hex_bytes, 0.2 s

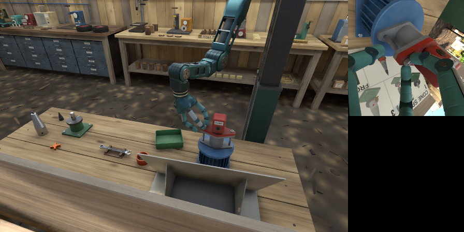R 116 489 650, 62 71 -32, 63 -70 -34, 34, tips 0 -47 153, 14 8 153, -12 7 153. Base. Camera 692, -1 56 83, 100 1 0

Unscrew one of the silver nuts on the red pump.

7DE804802804A74559DE68008008007CE7E77EB8077F27F3800800800
